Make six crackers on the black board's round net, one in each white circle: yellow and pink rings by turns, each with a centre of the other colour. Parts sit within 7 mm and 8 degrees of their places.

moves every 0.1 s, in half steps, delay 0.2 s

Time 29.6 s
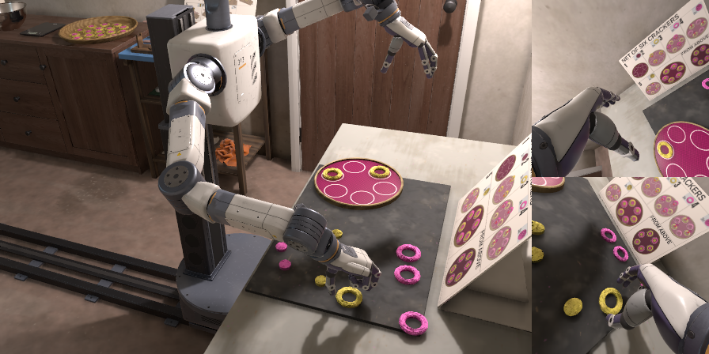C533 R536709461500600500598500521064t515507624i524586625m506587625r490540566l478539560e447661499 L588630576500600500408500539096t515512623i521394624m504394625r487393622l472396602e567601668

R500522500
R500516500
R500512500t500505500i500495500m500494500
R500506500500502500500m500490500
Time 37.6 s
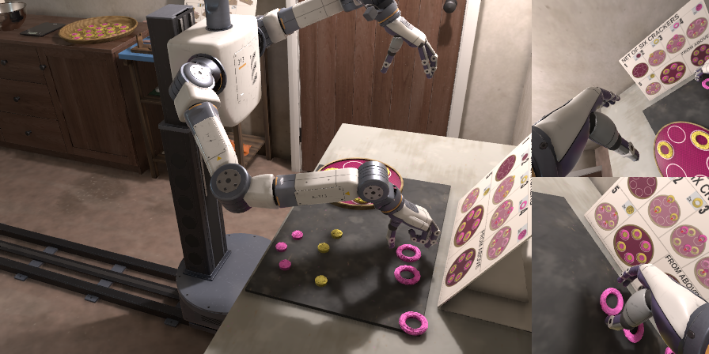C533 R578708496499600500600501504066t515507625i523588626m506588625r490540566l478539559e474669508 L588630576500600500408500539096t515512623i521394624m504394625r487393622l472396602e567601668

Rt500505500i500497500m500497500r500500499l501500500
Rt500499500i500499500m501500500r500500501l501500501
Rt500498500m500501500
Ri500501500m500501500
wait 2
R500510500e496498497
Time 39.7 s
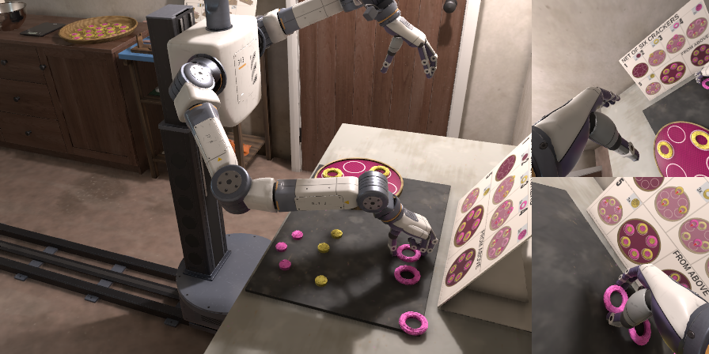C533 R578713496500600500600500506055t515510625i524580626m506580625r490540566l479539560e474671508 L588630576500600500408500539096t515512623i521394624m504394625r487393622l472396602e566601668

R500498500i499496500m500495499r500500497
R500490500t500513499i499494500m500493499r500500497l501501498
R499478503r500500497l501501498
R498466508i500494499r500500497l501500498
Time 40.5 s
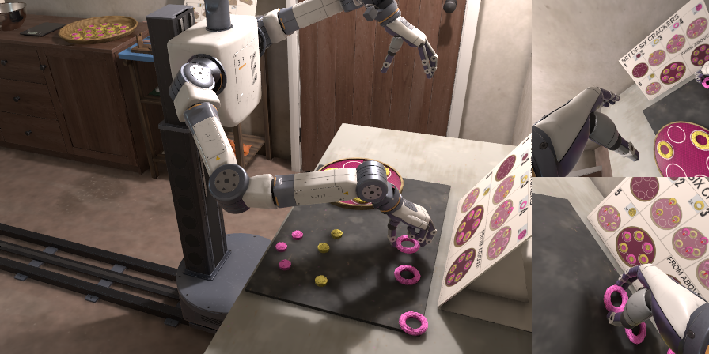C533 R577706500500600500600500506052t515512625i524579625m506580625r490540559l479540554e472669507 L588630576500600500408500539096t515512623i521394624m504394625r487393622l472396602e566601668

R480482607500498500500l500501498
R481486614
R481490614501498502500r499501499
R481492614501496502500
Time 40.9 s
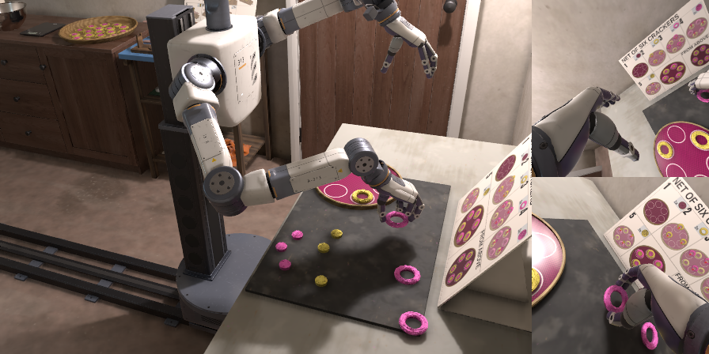C533 R573701521501600499600499507052t515512625i524579625m506579625r491541557l479541552e469671507 L588630576500600500408500539096t515512623i521394624m504394625r487393622l472396602e566601668

R479494615
R479498615r500501499l500501499e518514515
R479500615
R481502614500498500500
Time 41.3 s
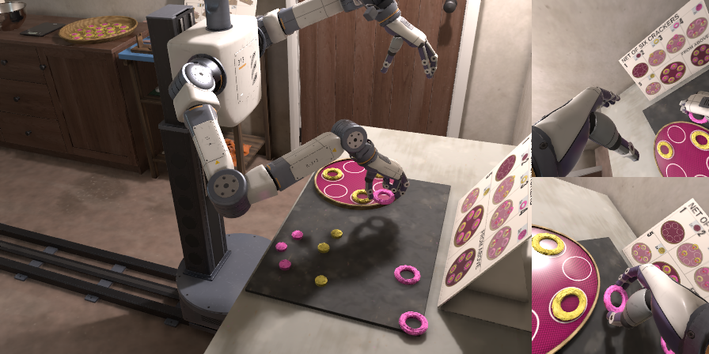C533 R569700544500600500600500509052t515512625i524579625m506579625r490542556l478542552e472674509 L588630576500600500408500539096t515512623i521394624m504394625r487393622l472396602e566601668

R481504614
R481506614501496502500
R479508615
R481510614
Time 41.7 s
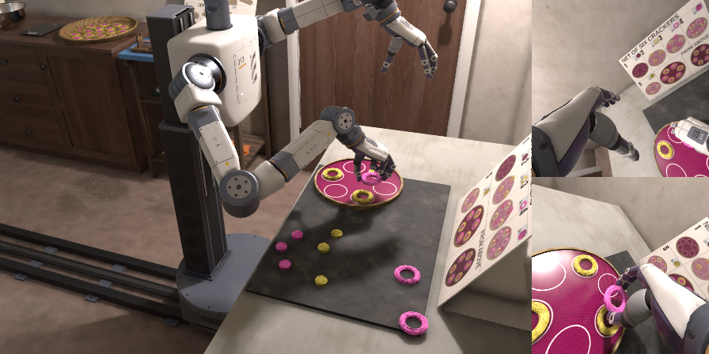C533 R565701567500600500599500510052t515512625i524579625m506579625r490542556l478542551e479679516 L588630576500600500408500539096t515512623i521394624m504394625r487393622l472396602e567601668

R481514606500498500500
R483514594
R487516571500498500500
R491514553
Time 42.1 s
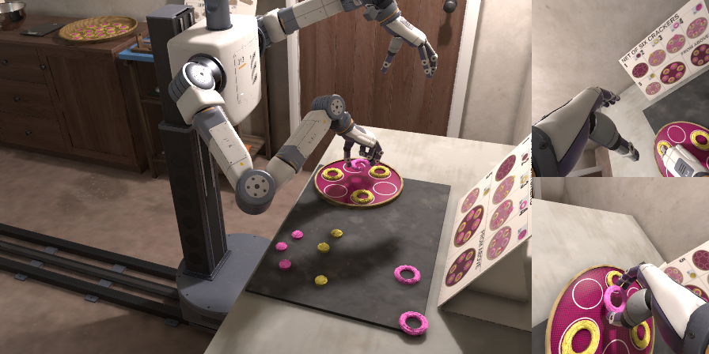C533 R561704590500600500599500512052t515512625i524579625m506579625r490542556l478542551e487685525 L588630576500600500408500539096t515512623i521394624m504394625r487393622l472396602e567601668

R492512532
R495508519
R499504510
hold
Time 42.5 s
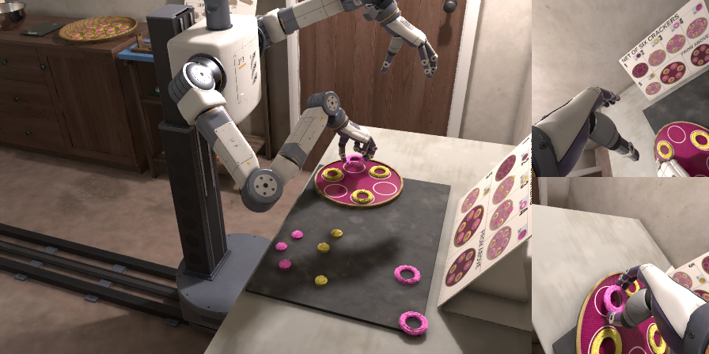C533 R560706596500600500599500512052t515512625i524579625m506579625r490542556l478542551e489688530 L588630576500600500408500539096t515512623i521394624m504394625r487393622l472396602e567601668

hold
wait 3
R499510498
R499520498
R497524499
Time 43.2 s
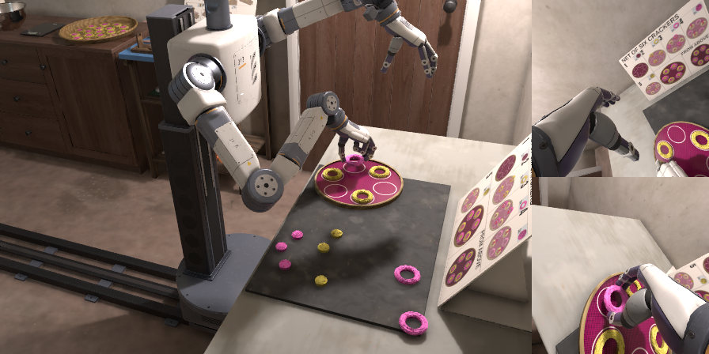C533 R560706596500600500599500512052t515512625i524579625m506579625r490542556l478542551e489688530 L588630576500600500408500539096t515512623i521394624m504394625r487393622l472396602e567601668

R498520501
R500514500
R502510499t501509499i499496500m500495499r500501500
R500504500t500503500i500499500m500498500r500501500
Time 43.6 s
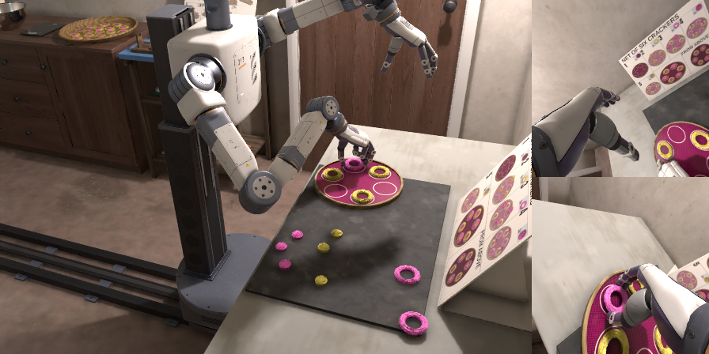C533 R559710596500600500599500512052t515512625i524579625m506579625r490542556l478542551e487690531 L588630576500600500408500539096t515512623i521394624m504394625r487393622l472396602e567601668

R500500500t500499500i500501500m500501500r500499500
Rt500497500i500503500m500503500r500499500
R500498500t500495500i500505500m500505500
Rt500495500i500507500m500506500r500499504l501498502
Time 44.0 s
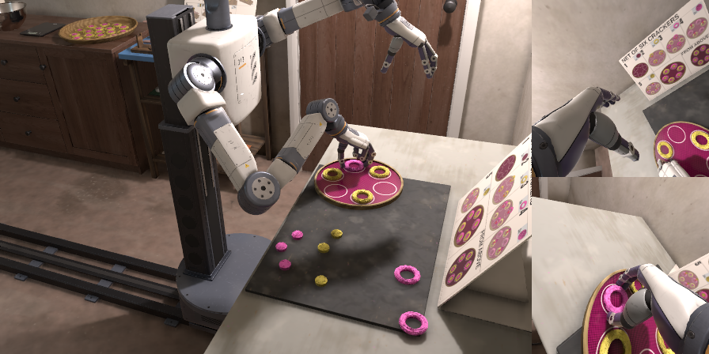C533 R560711596500600500599500512055t515510625i524580625m506581625r490542556l478542551e487690531 L588630576500600500408500539096t515512623i521394624m504394625r487393622l472396602e567601668

Rt500498500i500505500l500499503
Ri500502500r500499507l501498505
R500496500l500499503
R500488500r500500504l501498503
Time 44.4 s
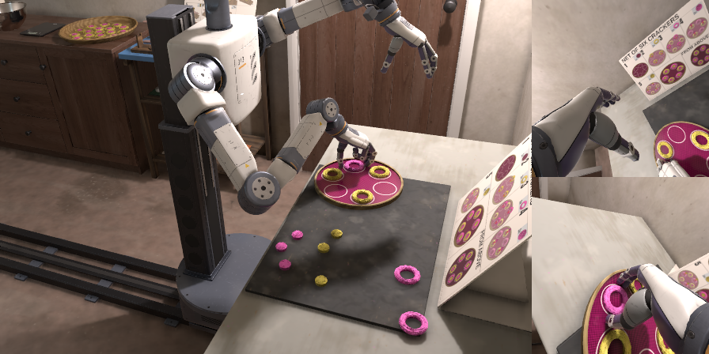C533 R559711596500600500599500512066t515506625i524587625m506587625r490541561l478541554e487690531 L588630576500600500408500539096t515512623i521394624m504394625r487393622l472396602e567601668

R501478497t500497500i500503500m500503500l500499503
R501468490500498500500r500500502e509482488
R504466470l500500502e502476474
R507468443500498500500
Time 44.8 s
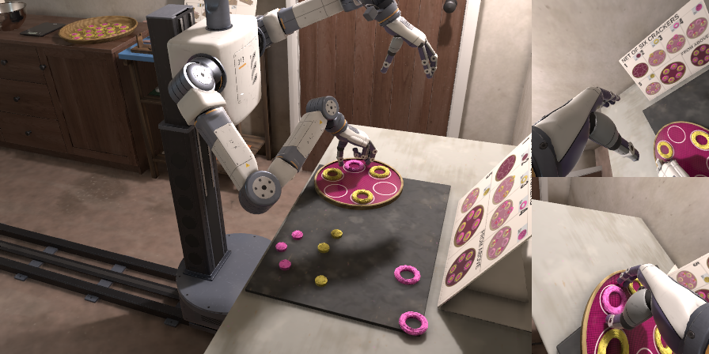C533 R560708596500600500599500512068t515505625i524588625m506589625r490540565l479539558e488688530 L588630576500600500408500539096t515512623i521394624m504394625r487393622l472396602e567601668

R510474415500498500500
R511480396
R513486383500498500500
R513488379
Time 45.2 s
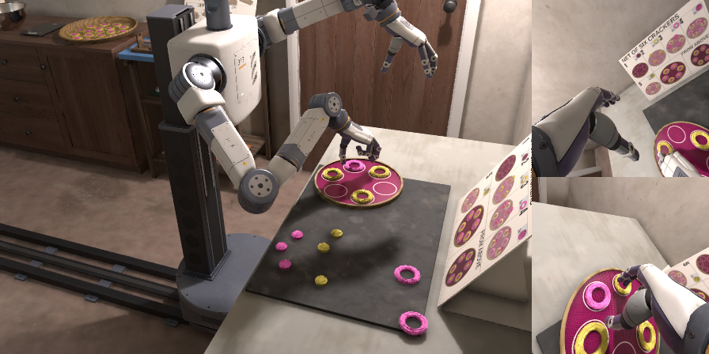C533 R561702583500600500599500514071t515504625i524590625m506590625r490540566l479539559e483682521 L588630576500600500408500539096t515512623i521394624m504394625r487393622l472396602e567601668

R513494379500498500500
R513496379500496500500
R514500380
R514500380
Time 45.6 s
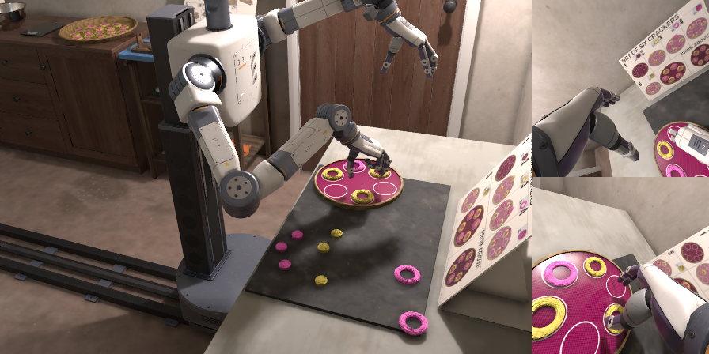C533 R564700559500600500599500515071t515504625i524590625m506590625r490540566l479539559e473676511 L588630576500600500408500539096t515512623i521394624m504394625r487393622l472396602e567601668

R514504380500498500500
R514504380
R514506380
R514508380499498498500
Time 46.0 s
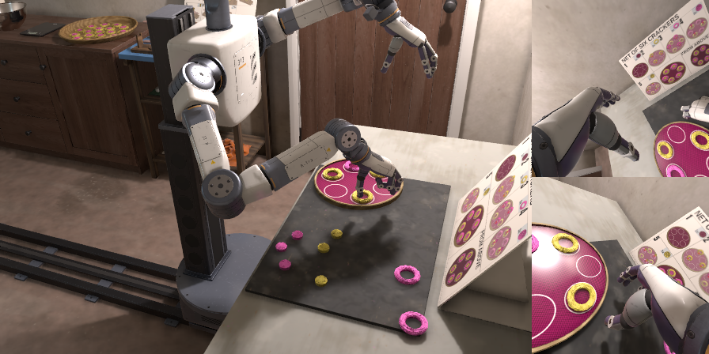C533 R566700535500600500598500517071t515504625i524590625m506590625r490540566l479539559e466671506 L588630576500600500408500539096t515512623i521394624m504394625r487393622l472396602e566601668

R513510379
R514510380500498500500
R514512380500498500500
R514514380
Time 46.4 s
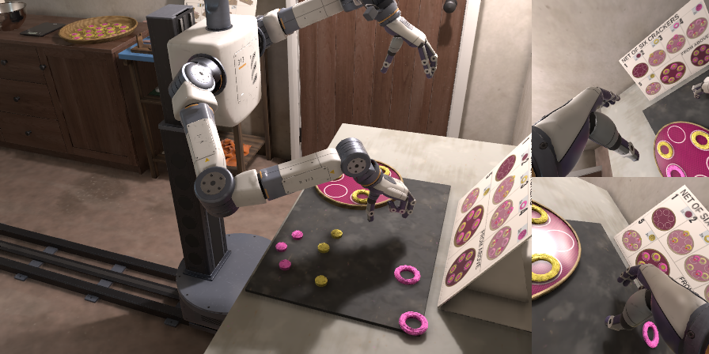C533 R569702511500600500598500518071t515504625i524590625m506590625r490540566l479539559e466668504 L588630576500600500408500539096t515512623i521394624m504394625r487393622l472396602e567601668

R512518390499498498500
R511518405
R508516424498498501500
R506514444498498501500
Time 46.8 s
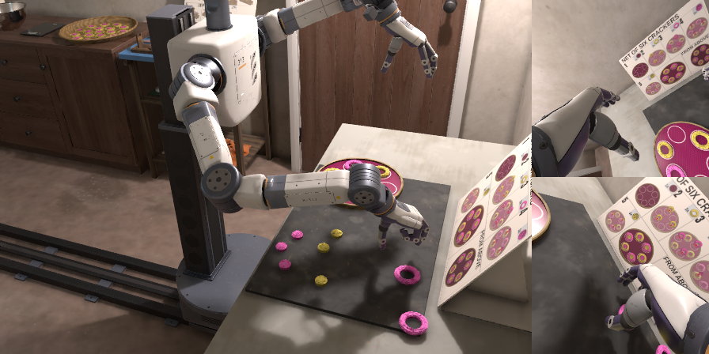C533 R571705488501600501598499520071t515504625i524590625m506590625r490540566l479539559e472666505 L588630576500600500408500539096t515512623i521394624m504394625r487393622l472396602e566601668

R504510466t500502500i500499500m500499500
R503508480t500506500i500496500m500497500r500500499l500500499
R501502490t500501500i500499500m500499500r500500501l500500501
Rt500505500i500497500m500496500r500500499l501500500
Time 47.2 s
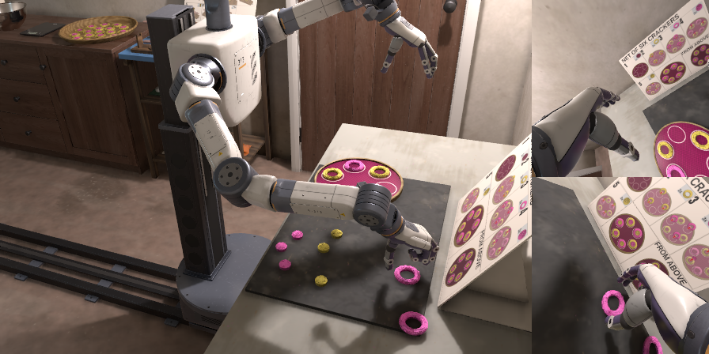C533 R572708478500600500598500521068t515506625i524588625m506589625r490540565l479539559e478664507 L588630576500600500408500539096t515512623i521394624m504394625r487393622l472396602e566601668

Rt499500500i500499500m500499500r500500501l500500501
R500500500
hold
Rt500499500
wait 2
R500510500
R499520498
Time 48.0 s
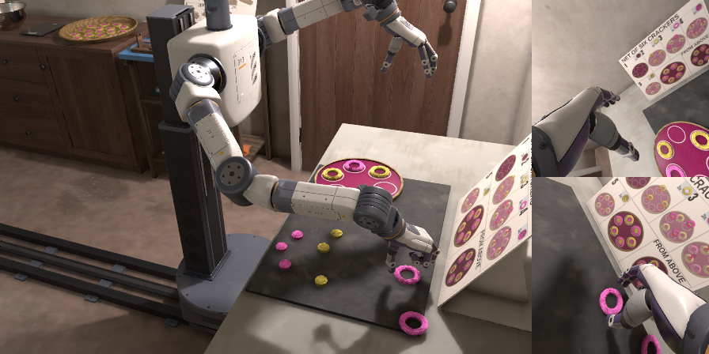C533 R573708477500600500598500521064t515507625i524586625m506587625r490540566l478539560e478664507 L588630576500600500408500539096t515512623i521394624m504394625r487393622l472396602e567601668

R500526500
R500524500
R500518500
R500510500t500505500i500495500m500494500
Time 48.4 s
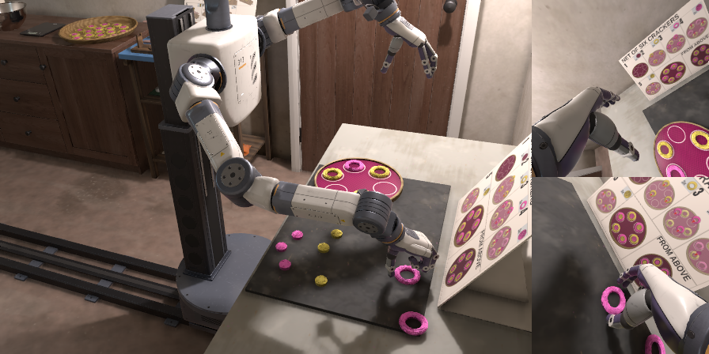C533 R572712477500600500598500521064t515507625i524586625m506587625r490540566l478539560e478666508 L588630576500600500408500539096t515512623i521394624m504394625r487393622l472396602e567601668

R500504500500498500500t500510500m500490500
R500502500500496500500i500495500m500495500
R500502500500496500500t500499500i500495500m500499500
R500502500t500499500i500499500
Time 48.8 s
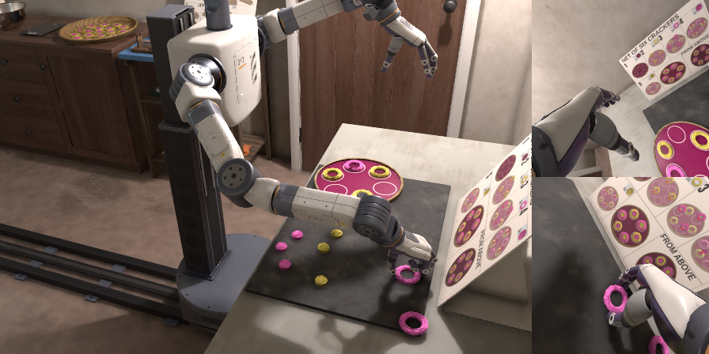C533 R572713477500600500597500523054t515512625i524582625m506582626r490540566l478539560e479666508 L588630576500600500408500539096t515512623i521394624m504394625r487393622l472396602e567601668

Rt500504499i500498500m500497499r500500499l501500499
Rt501511499i499498500m500495499r500500497l501500497
Rt501513499i499496500m500494499
Rr500500497l501500497
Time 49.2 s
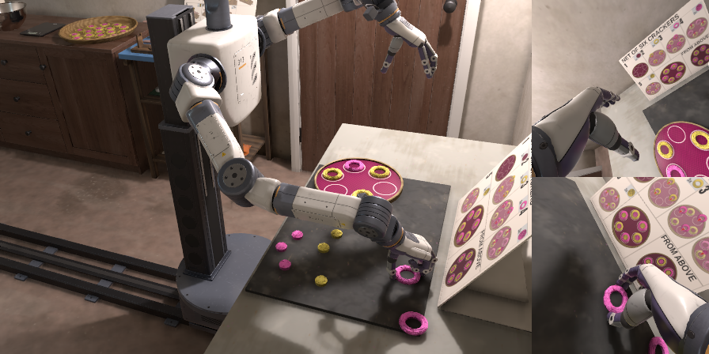C533 R573713477500600500597500523054t515512624i524581625m506581625r490540565l479539559e479666508 L588630576500600500408500539096t515512623i521394624m504394625r487393622l472396602e567601668

Rt500512499i500493499m500493499r500500497l501501497
R500498500
R500490500r500500497l500500498
R501478502500498500500i499495500l500500498e496486493
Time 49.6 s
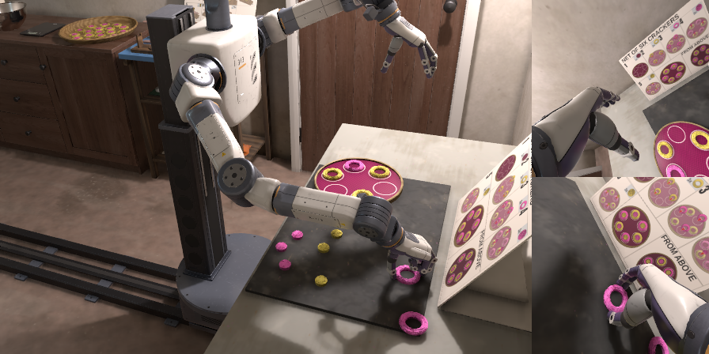C533 R572713477500600500597500523052t515513624i524580625m506580625r491540561l479540555e479666508 L588630576500600500408500539096t515512623i521394624m504394625r487393622l472396602e567601668

R501468506500496500500t501512499r500500497l500500498
R502462524500492500500
R502462549500488500500
R502466574500488500500r499501499l500501499
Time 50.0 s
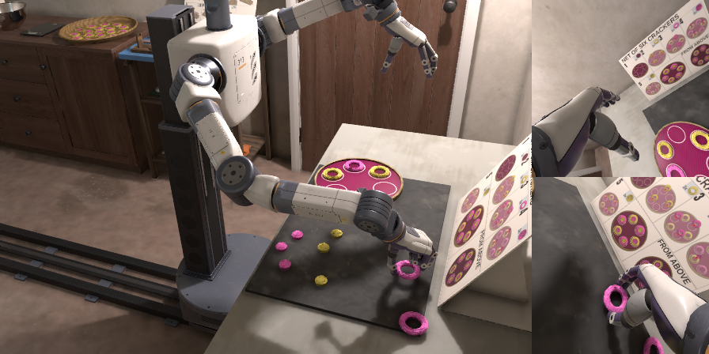C533 R573708479500600500597500526053t515513624i524580626m506580625r491540558l479540553e478664507 L588630576500600500408500539096t515512623i521394624m504394625r487393622l472396602e567601668

R502472595500488500500
R506478609500486500500
R506486613500486500500r500501499l500501499
R506490613503488501500
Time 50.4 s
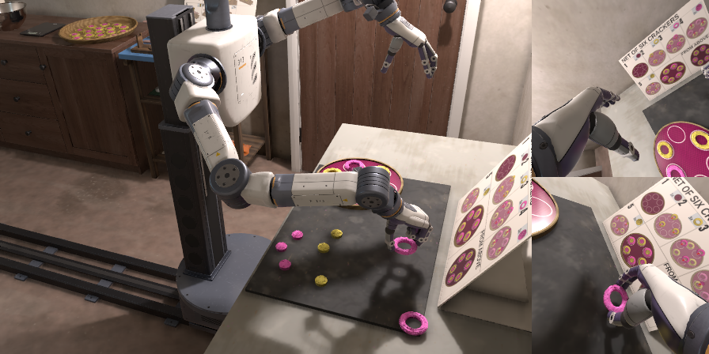C533 R573702496500600499594500534053t515513624i524580626m506580625r490541557l479541552e474666506 L588630576500600500408500539096t515512623i521394624m504394625r487393622l472396602e567601668

R505496612503488501500
R506496613500486500500r500501499e508508507
R506500613500486500500
R506500613500486500500
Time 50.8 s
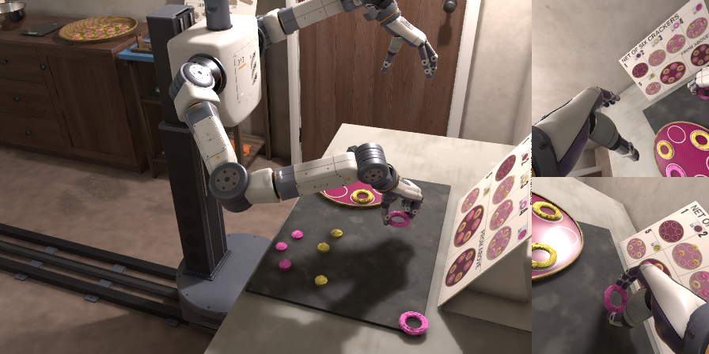C533 R574700519500600499591500542053t515513624i524580626m506580625r490542556l478541551e474669507 L588630576500600500408500539096t515512623i521394624m504394625r487393622l472396602e566601668

R505506612503488501500
R506508613503488501500
R506512613500488500500
R505512605500486500500
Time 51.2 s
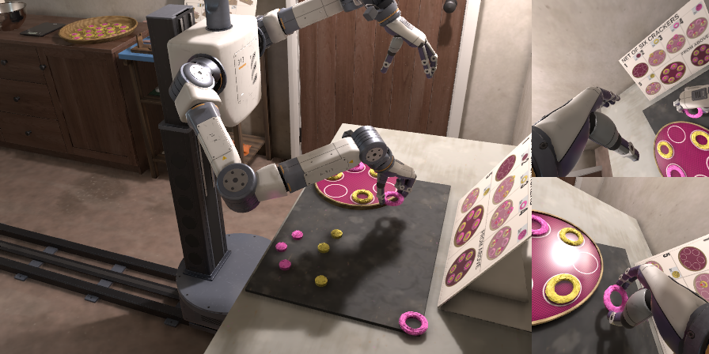C533 R576701541500600500587500550053t515513624i524580626m506580625r490542556l478541551e478672511 L588630576500600500408500539096t515512623i521394624m504394625r487393622l472396602e566601668

R505514591500486500500
R503516571502488499500
R501516552502490499500
R501512531
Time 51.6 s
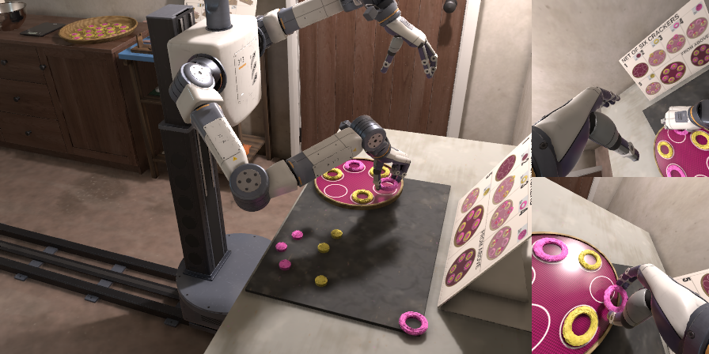C533 R577704560500600500582500558053t515513624i524580626m506580625r490542556l478541551e484675516 L588630576500600500408500539096t515512623i521394624m504394625r487393622l472396602e566601668

R501508518500496500500
hold
R499502503
R500500500
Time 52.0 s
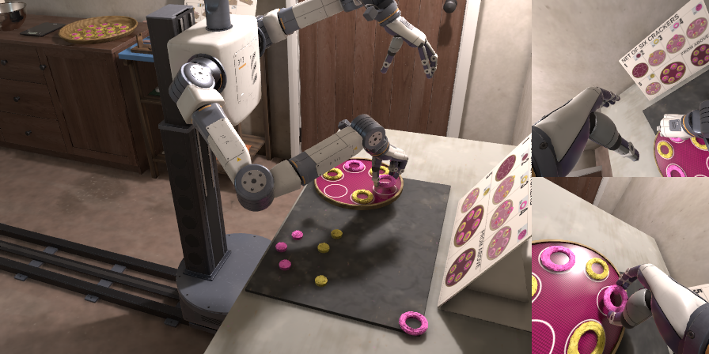C533 R577706565500600500579500561053t515513624i524580626m506580625r490542556l478541551e486677518 L588630576500600500408500539096t515512623i521394624m504394625r487393622l472396602e566601668

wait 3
R500510500
R500520500
R500526500
R500520500
R500514500
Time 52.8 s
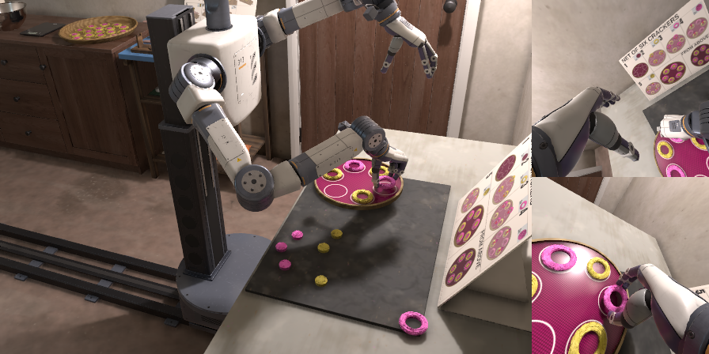C533 R577709565500600500580500561053t515513624i524580626m506580625r490542556l478541551e485678518 L588630576500600500408500539096t515512623i521394624m504394625r487393622l472396602e566601668

R500508500t500509499i500496499m500495499
Rt500503500i500499500m500498500
Rt500499500i500501500m500501500
Rt500497500i500503500m500503500
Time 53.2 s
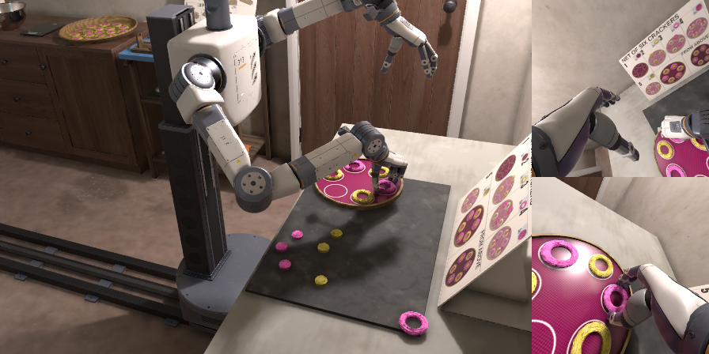C533 R577711565500600500579500561053t515512624i524580625m506580625r490542556l478541551e485679519 L588630576500600500408500539096t515512623i521394624m504394625r487393622l472396602e566601668

Rt500495500i500505500m500505500
Rt500495500i500505500m500505500r500500503l500500503
Rt500497500r500499504l500499503
Rr500498507l501498506
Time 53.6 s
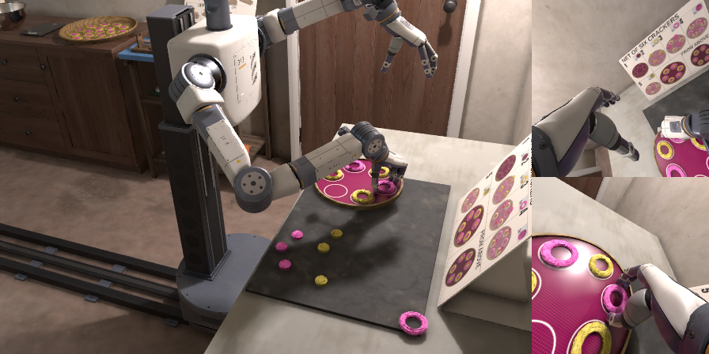C533 R577711565500600500580500561061t515508625i524585625m506585625r490542556l478541551e485679519 L588630576500600500408500539096t515512623i521394624m504394625r487393622l472396602e566601668

R499496498l500499503
R499488498r500500504l500500503
R500478496500506500500t500497500i500503500m500503500r500500502l500500502
R500470491500514500500r500500502
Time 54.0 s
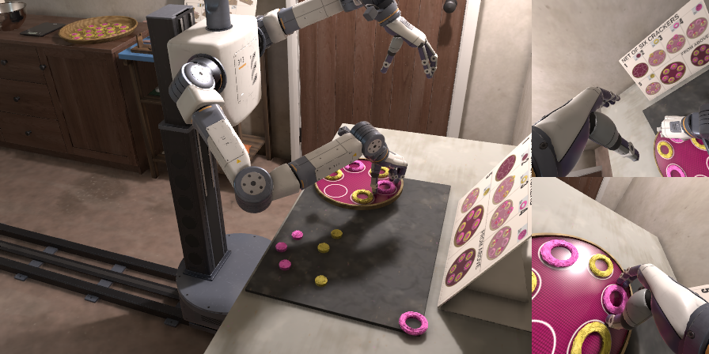C533 R577711565500600500580500561065t515506624i524587625m506587625r490540563l478540556e485678518 L588630576500600500408500539096t515512623i521394624m504394625r487393622l472396602e566601668

R499466473500524500500t500498500l500500501
R497466449500530500500r500500501l500500501
R496472422500534500500
R493480401500536500500
